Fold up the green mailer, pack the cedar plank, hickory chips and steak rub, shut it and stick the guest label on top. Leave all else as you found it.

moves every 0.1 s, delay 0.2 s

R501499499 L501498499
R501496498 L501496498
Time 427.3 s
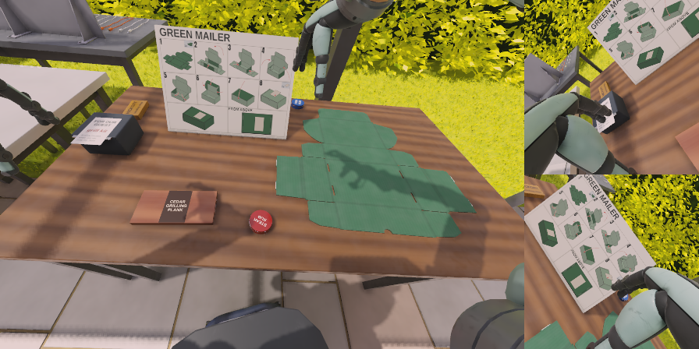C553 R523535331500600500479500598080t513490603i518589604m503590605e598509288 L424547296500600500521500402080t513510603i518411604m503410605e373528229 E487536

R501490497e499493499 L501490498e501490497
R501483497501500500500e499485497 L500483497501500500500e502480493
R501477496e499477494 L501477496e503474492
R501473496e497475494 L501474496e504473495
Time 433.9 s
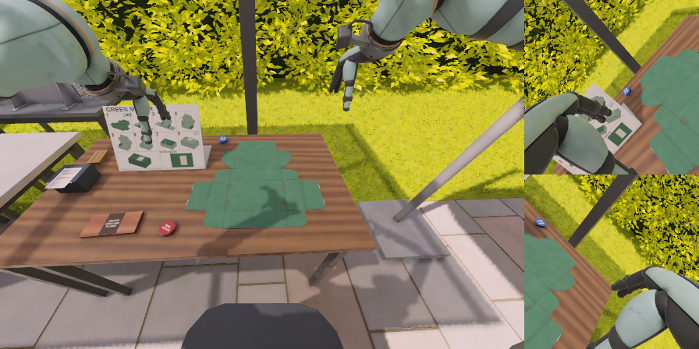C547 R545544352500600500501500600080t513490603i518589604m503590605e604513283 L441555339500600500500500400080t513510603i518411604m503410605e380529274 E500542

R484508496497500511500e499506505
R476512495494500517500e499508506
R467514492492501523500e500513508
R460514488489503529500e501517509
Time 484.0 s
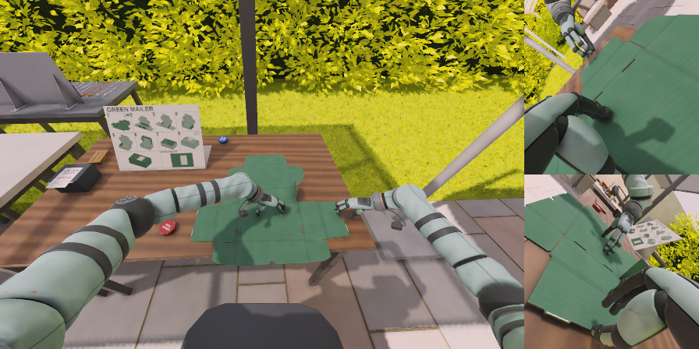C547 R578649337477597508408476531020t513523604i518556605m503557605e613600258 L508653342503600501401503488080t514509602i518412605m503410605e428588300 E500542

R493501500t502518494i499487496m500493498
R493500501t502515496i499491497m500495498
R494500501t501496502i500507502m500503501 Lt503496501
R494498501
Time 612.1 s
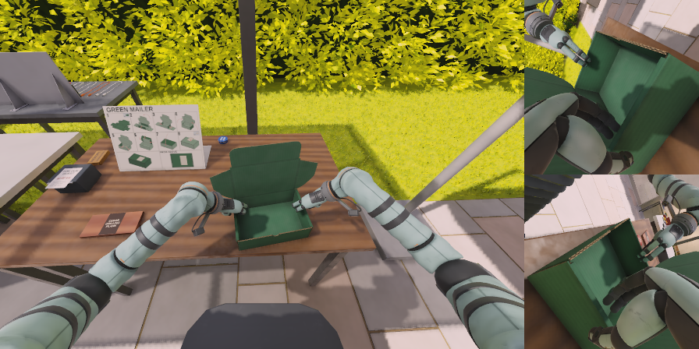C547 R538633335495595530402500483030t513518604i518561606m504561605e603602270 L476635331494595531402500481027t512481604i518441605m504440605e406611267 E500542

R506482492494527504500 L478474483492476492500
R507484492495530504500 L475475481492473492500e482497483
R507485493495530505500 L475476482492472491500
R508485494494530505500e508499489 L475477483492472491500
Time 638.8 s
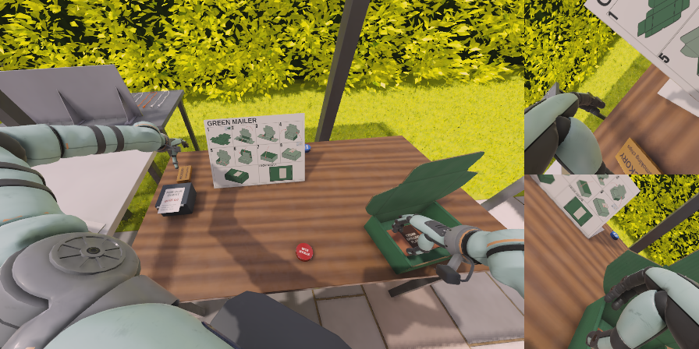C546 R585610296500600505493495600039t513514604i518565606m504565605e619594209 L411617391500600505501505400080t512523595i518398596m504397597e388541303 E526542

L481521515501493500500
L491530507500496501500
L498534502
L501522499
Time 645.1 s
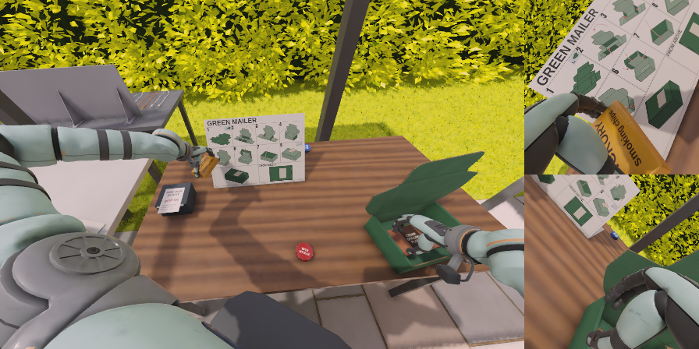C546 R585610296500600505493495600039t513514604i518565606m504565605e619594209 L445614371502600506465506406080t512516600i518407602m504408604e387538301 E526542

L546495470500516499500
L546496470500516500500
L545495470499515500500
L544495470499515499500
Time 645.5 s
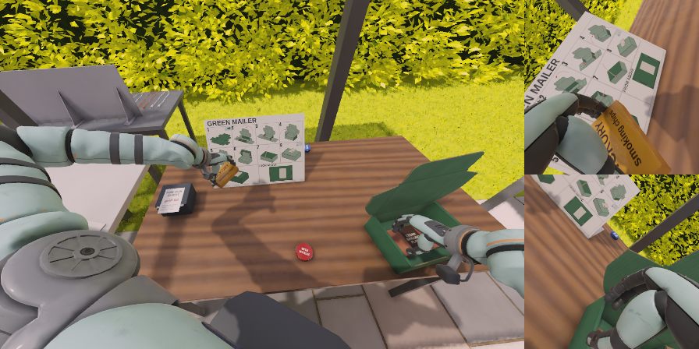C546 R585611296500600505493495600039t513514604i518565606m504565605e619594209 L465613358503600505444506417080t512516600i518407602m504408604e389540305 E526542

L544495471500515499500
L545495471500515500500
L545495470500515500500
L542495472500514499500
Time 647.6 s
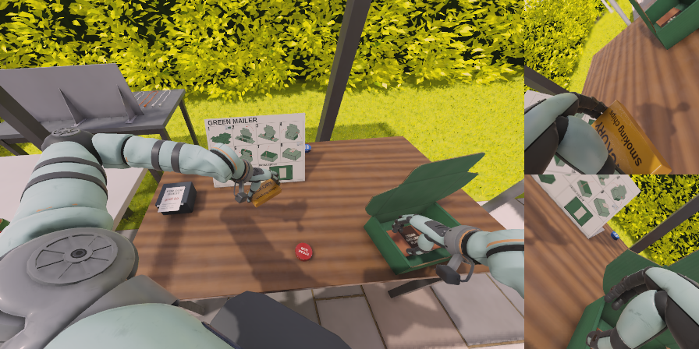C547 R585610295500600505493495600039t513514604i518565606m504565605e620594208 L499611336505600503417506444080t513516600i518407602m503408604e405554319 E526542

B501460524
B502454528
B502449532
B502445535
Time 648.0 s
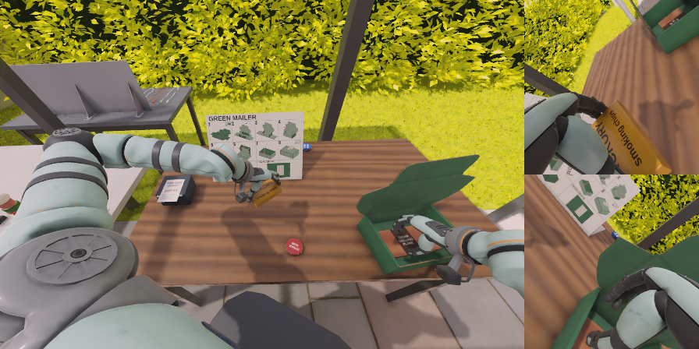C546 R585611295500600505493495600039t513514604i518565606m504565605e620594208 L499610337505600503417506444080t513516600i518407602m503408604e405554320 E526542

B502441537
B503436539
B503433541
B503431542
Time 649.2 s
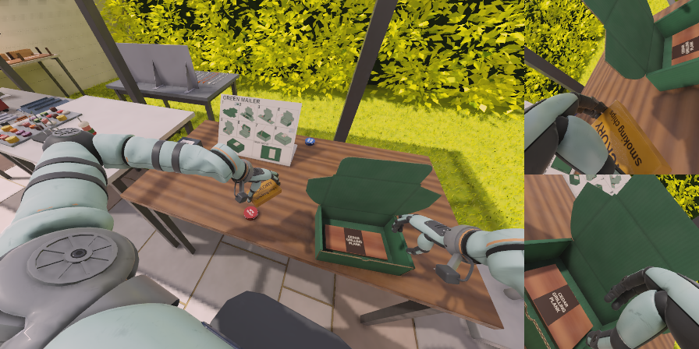C546 R585611296500600505493495600039t513514604i518565606m504565605e619594209 L498610337505600503417506444080t513516600i518407602m503408604e404554321 E526542

B503442536
B502447533
B502452529
B501457526
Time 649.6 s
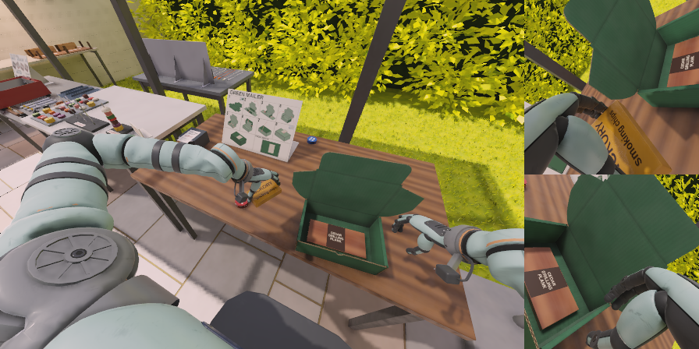C546 R585611296500600506493494600039t513514604i518565606m504565605e618594209 L498610337505600503417506444080t513516600i518407602m503408604e403554321 E526542

B501463523
B501470519
B501476515
Lt498496501i500509503m501505501 B500483511
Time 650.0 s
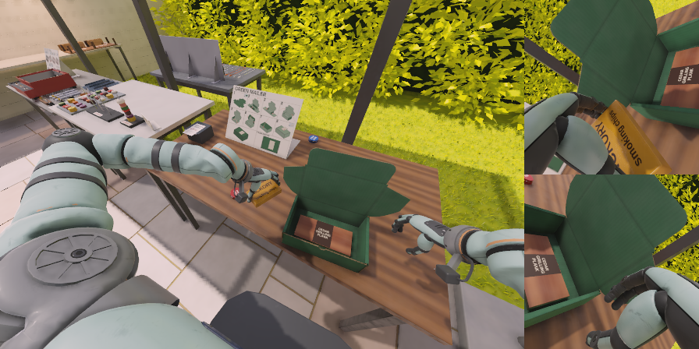C546 R585611296500600506493494600039t513514604i518565606m504565605e618594209 L498610337504600503417506444080t513516600i518407602m503408604e403554321 E526542

B500490506
hold
hold
hold
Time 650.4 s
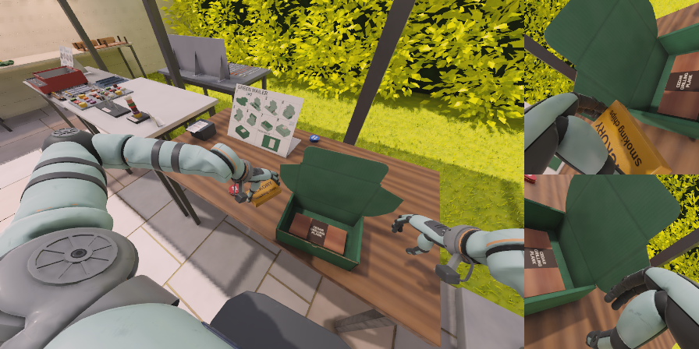C546 R584611296500600506493494600039t513514604i518565606m504565605e618594209 L498610337504600503417506444080t512516600i518407602m504408604e403554320 E526542

hold
hold
hold
hold
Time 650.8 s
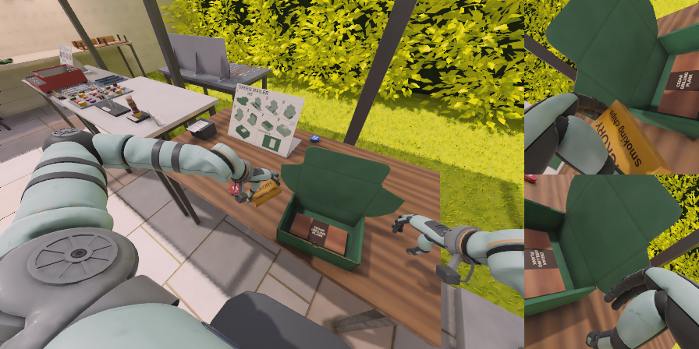C546 R585611296500600505493495600039t513514604i518565606m504565605e619594208 L498611336505600503417506444080t512516600i518407602m504408604e404554320 E526542

Lt500496501m500504501
hold
hold
L520500491500495500500
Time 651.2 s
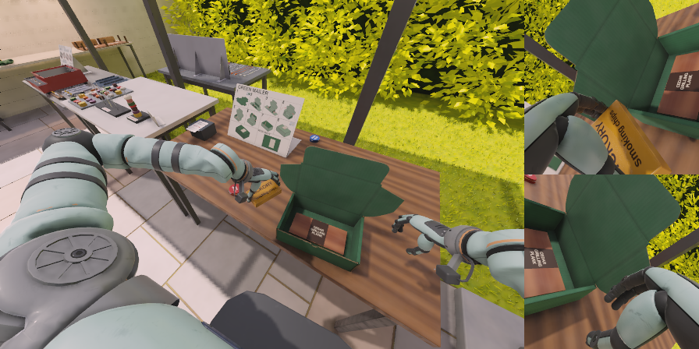C546 R585611296500600505493495600039t513514604i518565606m504565605e619594209 L498611337505600503417506444080t512516600i518407602m504408604e404554320 E526542

L541501483500489500500
L550501480500487500500
L550501480500487500500
L548501480501487500500
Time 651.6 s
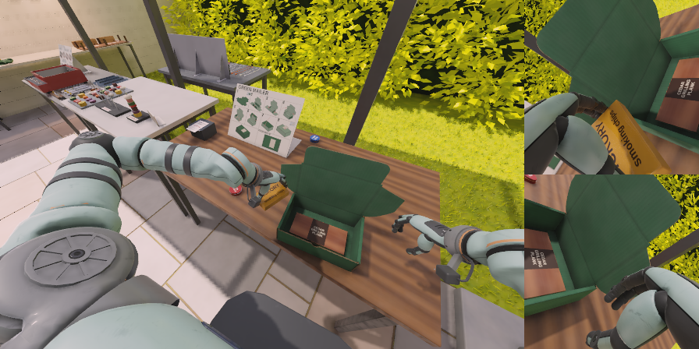C546 R585610296500600505493495600039t513514604i518565606m504565605e619594209 L507611333504600503422505437080t512516600i518407602m504408604e414560326 E526542

L547500480501487500500
L547500480500487499500
L547501480500487499500
L546502481501488500500
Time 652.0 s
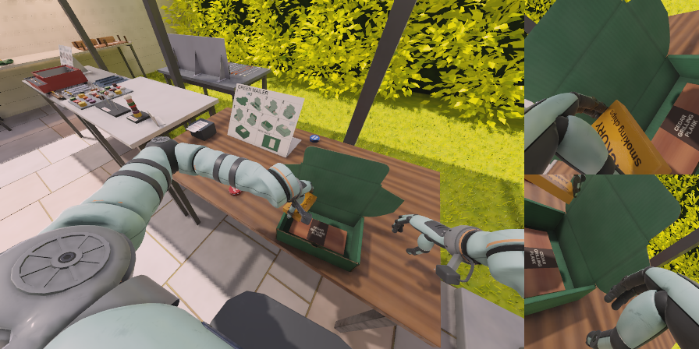C546 R585611296500600505493495600039t513514604i518565606m504565605e619594209 L528612325503600504436505423080t512516600i518407602m504408604e442569333 E526542

L543505482501488500500
L531518488500491499500e539509486
L517530495500495499500t501496501
L506537500
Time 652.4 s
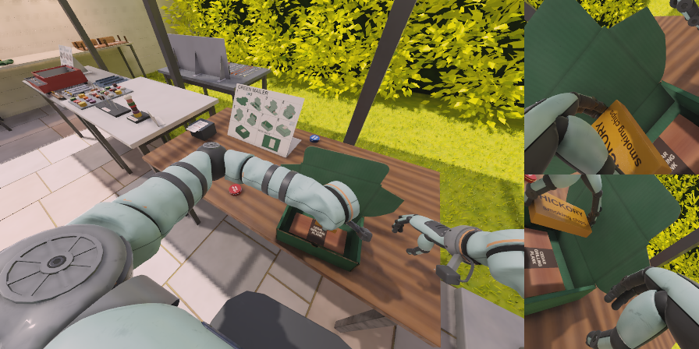C546 R585611296500600505493495600039t513514604i518565606m504565605e618594209 L548614317502600505452505413080t512516600i518407602m504408604e470572329 E526542

L500540502
L498539502
L499537502
L500532502e500513494
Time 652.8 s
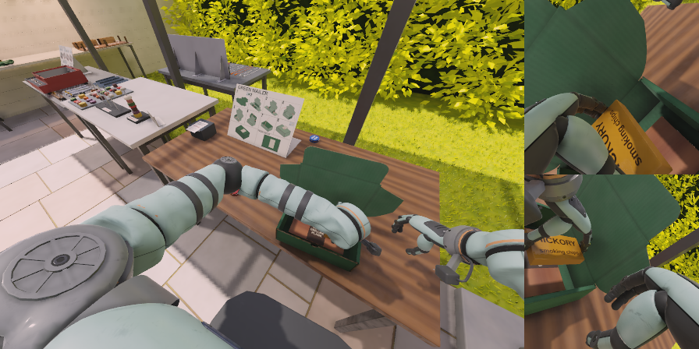C546 R585611296500600505493495600039t513514604i518565606m504565605e618594209 L554630316502600505456506410080t514516600i518407602m504409604e475580324 E526542

L500527502e500509495
L499520501e500508496
L498513500e500505497
L498506500t498496502
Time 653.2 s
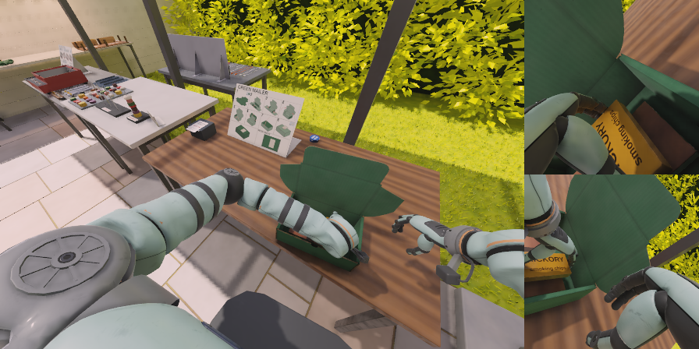C546 R585611296500600505493495600039t513514604i518565606m504565605e618594209 L554645317502600505456506410080t514516600i518407602m504409604e475586321 E526542

hold
hold
hold
Lt498496501i500506502m500503501
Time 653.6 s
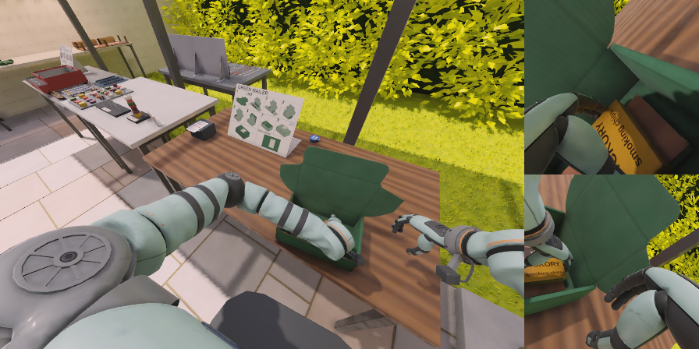C546 R585611296500600506493494600039t513514604i518565606m504565605e619594209 L554649317502600505456506411080t513517600i518408602m504409604e475588320 E526542

Lt500499500i500502501m500501500
Lt500501500i500499500m500500499
Lt500502499i500499499m500499499
Lt500502499i500499499m500498499
Lt499502499i500499499m500498499
Lt500504497i500495496m500493495
Lt502505495i500494496m500492495
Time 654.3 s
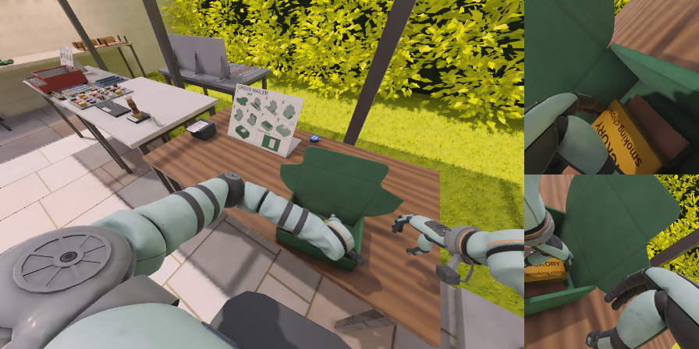C546 R585611296500600505493495600039t513514604i518565606m504565605e618594209 L554649317502600505456506410080t513520599i518405601m504406603e475588320 E526542

Lt501503497
Lt500500499
Lt499499501
Lt499499501
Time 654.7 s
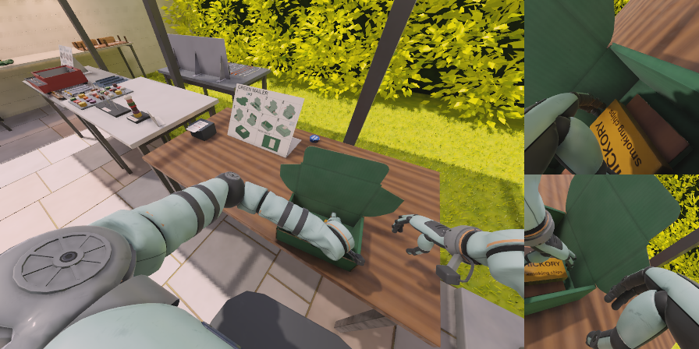C546 R585611296500600505493495600039t513514604i518565606m504565605e618594209 L554649317502600505456506410080t513523596i518399597m504398598e475588320 E526542

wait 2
L499495499
L498480499
L498465498
L498457497e500483509
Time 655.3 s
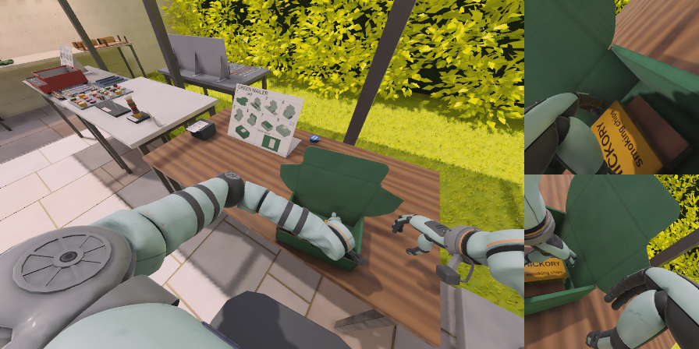C546 R585611296500600505493495600039t513514604i518565606m504565605e618594209 L554647317502600505456506410080t513523596i518399597m504398598e475588320 E526542

L497456497e501480510
L497455497e502479509
L496454498e501478509
L489460500500503500500
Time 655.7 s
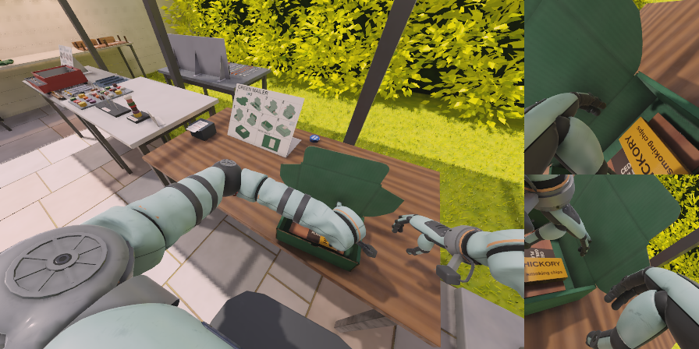C546 R585611296500600505493495600039t513514604i518565606m504565605e619594209 L553629316503600505456506411080t513523596i518399597m504398598e474581324 E526542

L478469505500506500500
L465480512500509500500
L454491517500511500500
L450496520500512500500
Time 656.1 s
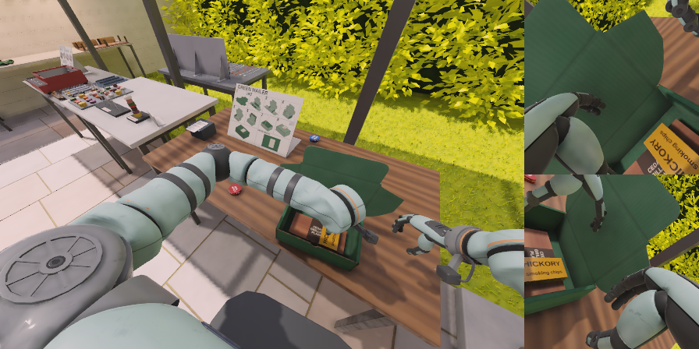C546 R584611296500600506493494600039t513514604i518565606m504565605e618594209 L547614318503600505450506414080t513523596i518399597m504398598e469572329 E526542

L450497520500513500500
L451496519500513500500
L451496519501513500500
L452497520501513500500
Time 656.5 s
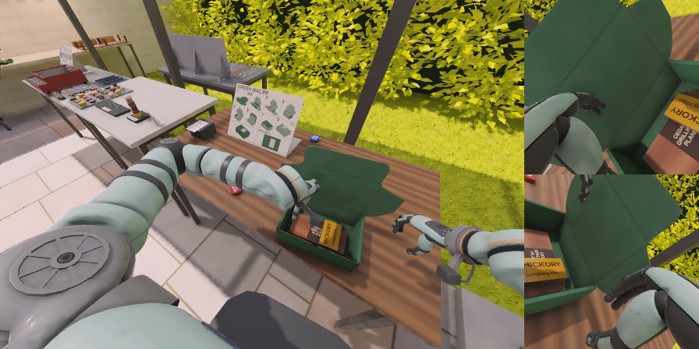C546 R585610295500600505493495600039t513514604i518565606m504565605e619593208 L526612326505600505435507425080t513523596i518399597m504398598e442569332 E526542

L453498521500513500500
L454499524500513500500
L456500526500513500500
L459502529500513500500
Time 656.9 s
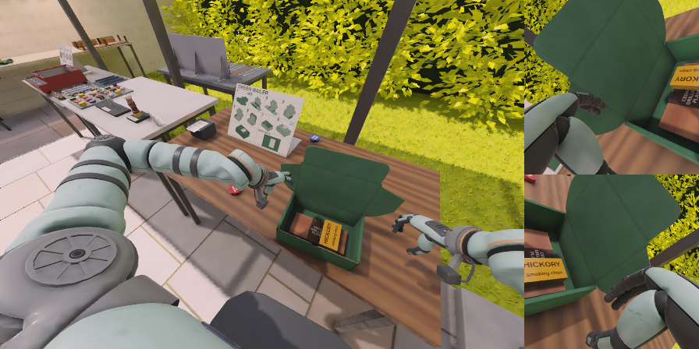C546 R585610296500600506493494600039t513514604i518565606m504565605e619594209 L506611336506600504421507439080t513523596i518399597m504398598e413561326 E526542

L462503532500513500500
L463504534500514500500
L463505536500514500500
L464506537501513500500
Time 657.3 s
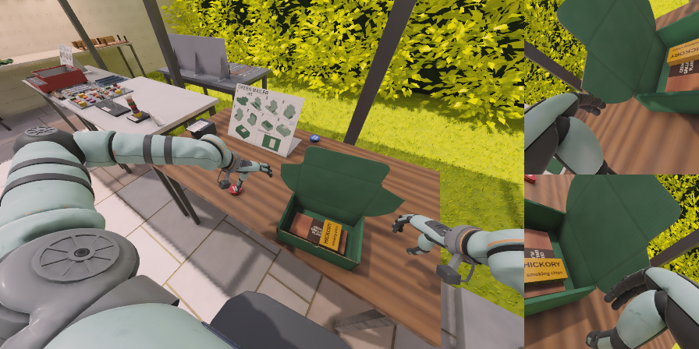C546 R585610296500600506493495600039t513514604i518565606m504565605e619594209 L488613349507600503411507456080t513523596i518399597m504398598e398550316 E526542

L464506536501513500500
L464505536501514500500
L468504532501513499500
L481502519500508499500
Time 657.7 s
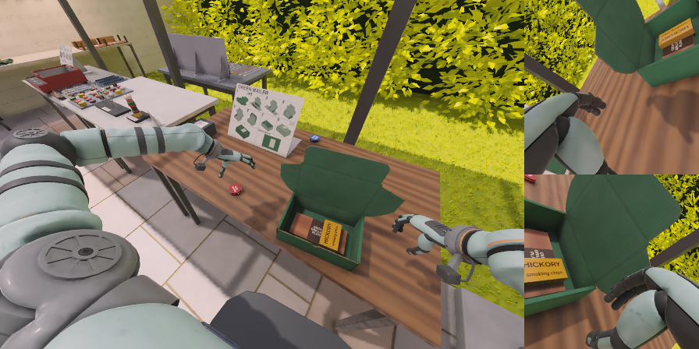C546 R585610296500600505493495600039t513514604i518565606m504565605e619594209 L472616366508600502404508474080t513523596i518399597m504398598e396550313 E526542

L494500505
hold
hold
L500498498
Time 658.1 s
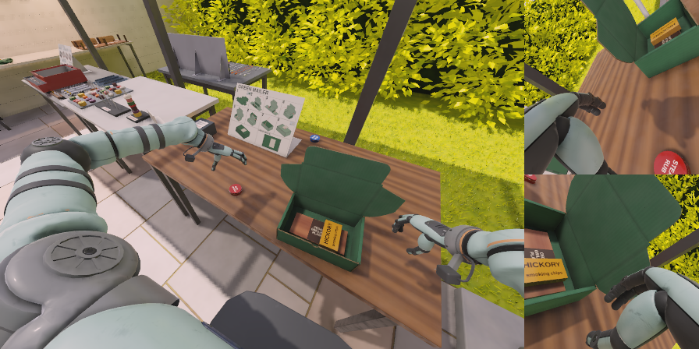C546 R585610295500600505493495600039t513514604i518565606m504565605e619593208 L465617373509600501402509484080t513523596i518399597m504398598e397555314 E526542

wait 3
Lt500499500i500501501
Lt500497502i500503503m499502501
Lt503493504i500508505m499506503
Lt501491506i500511506m500510506
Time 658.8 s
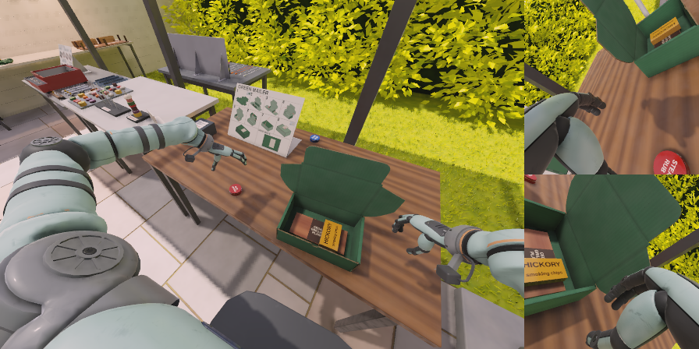C546 R585610296500600505493495600039t513514604i518565606m504565605e619593208 L465617373509600501402509484080t513523596i518399597m504398598e397555314 E526542

Lt500491505m500510506
Lt500494503
Lt499496502
Li500501501
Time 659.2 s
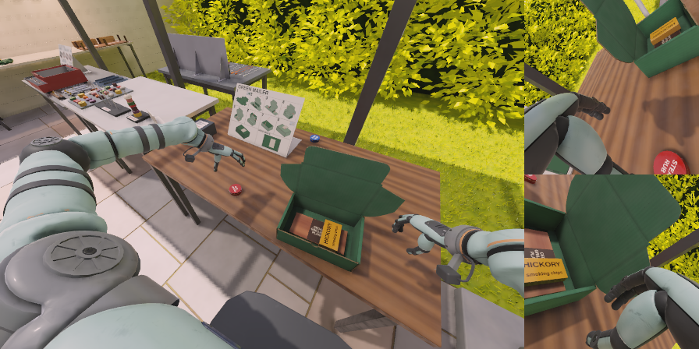C546 R585610296500600505493495600039t513514604i518565606m504565605e619593209 L465617373509600501402509484080t514514602i518409603m503407603e397555314 E526542

hold
L500506499t499494501i500509501m500505500
L500519499i500508501
L499529499t500493501i500506501m500505500e506514504
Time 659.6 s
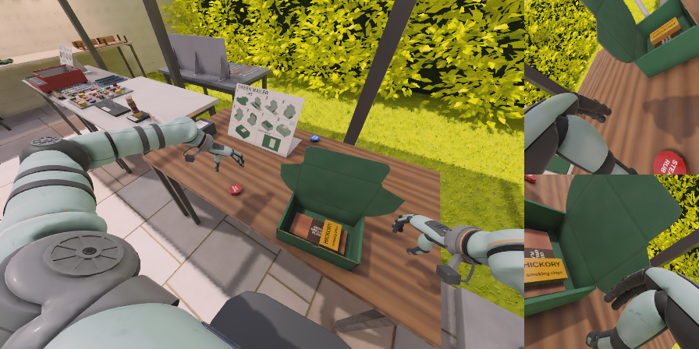C546 R585610296500600505493495600039t513514604i518565606m504565605e619593209 L465617373509600501402509484080t513510603i518410604m503410605e397555314 E526542

L500533499t500497500i500501500m500501500
L500525499t500494501i500504501m500502500
L500511499t500499500i500501500m500503500
hold
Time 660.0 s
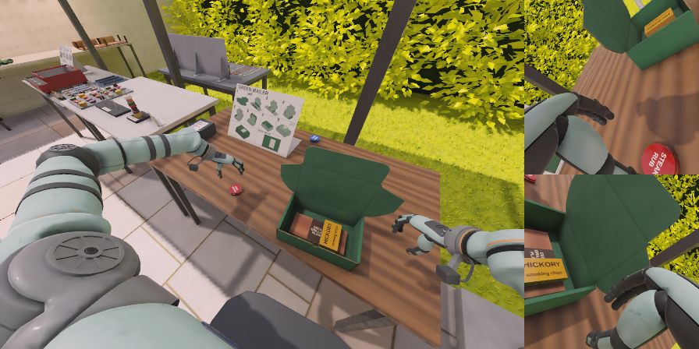C546 R585611296500600505493495600039t513514604i518565606m504565605e619594209 L465629373509600501402509484073t513503604i518418605m503415605e399561316 E526542

Lm500502500
Lt500501500i500499500
hold
L500501499
L500515500
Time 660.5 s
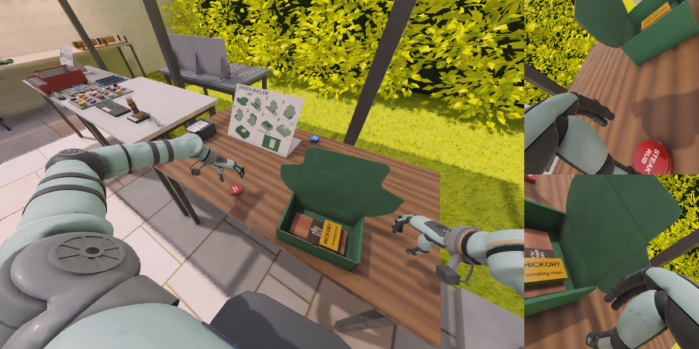C546 R585611296500600505493495600039t513514604i518565606m504565605e619594209 L465633373509600501402509484071t513502605i518419606m503418605e400563316 E526542

L501529500
L501533500
L500531499
L500525499
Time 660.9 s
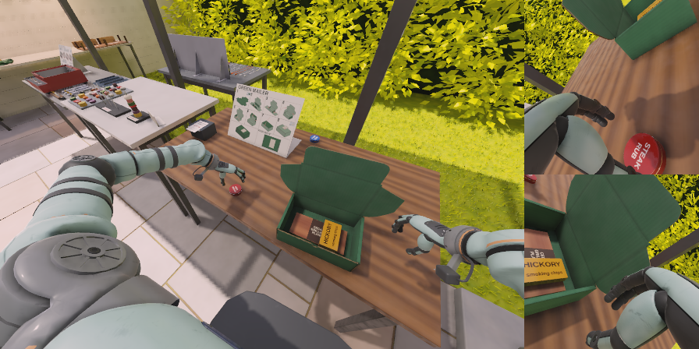C546 R585611296500600505493495600039t513514604i518565606m504565605e619594209 L465641373509600501402509484071t513503605i518419606m503418605e402568316 E526542

L500518499
L500509499
L500502498
hold
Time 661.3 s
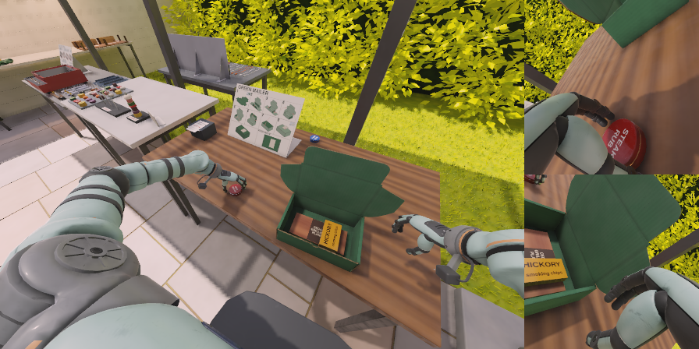C546 R585611296500600505493495600039t513514604i518565606m504565605e619594208 L465652373509600501402509484071t513503605i518419606m503418605e405577316 E526542

Lt500498500i500502500m500503500
Lt500496500i500504500m500505500
Lt500496500m500505500
Lt500496500i500504500m500505500
Lt500496500i500504500m500505500
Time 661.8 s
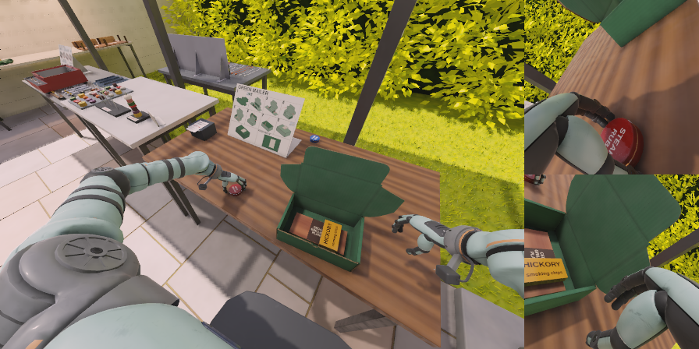C546 R585611296500600505493495600039t513514604i518565606m504565605e619594209 L465652373509600501402509484067t513501605i518421606m504421605e405577316 E526542

Lt500496500i500504500m500505500
Lt500496500i500504500m500505500
Lt500496500i500504500m500505500
Lt500496500i500504500m500505500
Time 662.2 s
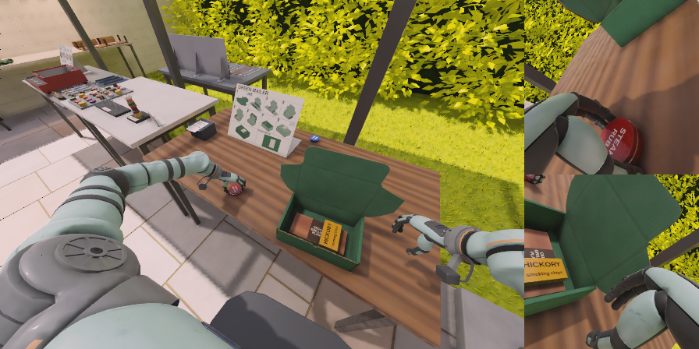C546 R585611296500600505493495600039t513514604i518565606m504565605e619594209 L465652373509600501402509484055t513495605i518426606m504428605e405577316 E526542

Lt500501500i500504500m500499500
Li500499500m500501500
Lt500492500i500503500m500503500
Lt501482499i499508499m500506499
Lt501477497i499513498m500507498
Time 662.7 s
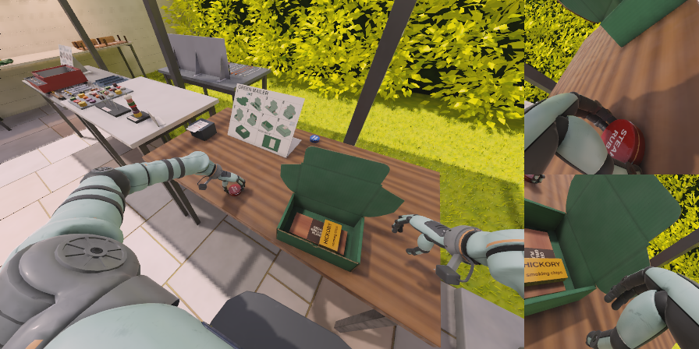C546 R585611296500600505493495600039t513514604i518565606m504565605e619594209 L465652373509600501402509484052t513495605i518429606m504430605e405577316 E526542

Lt501479497m500508498
Lt501479497i500514499m500509499
hold
Lt500479497
hold
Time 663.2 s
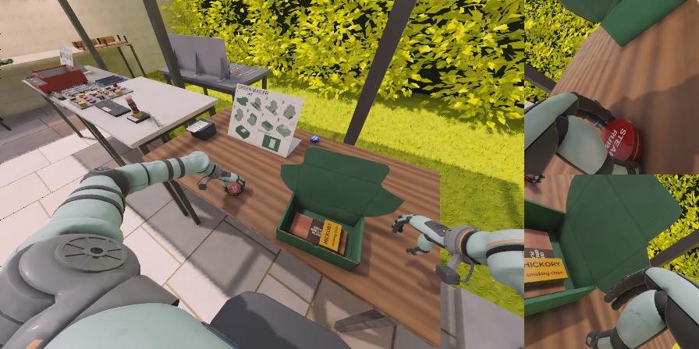C546 R585611296500600505493495600039t513514604i518565606m504565605e619594209 L465652373509600501402509484049t513492605i518431605m503430605e405577316 E526542

hold
hold
hold
hold
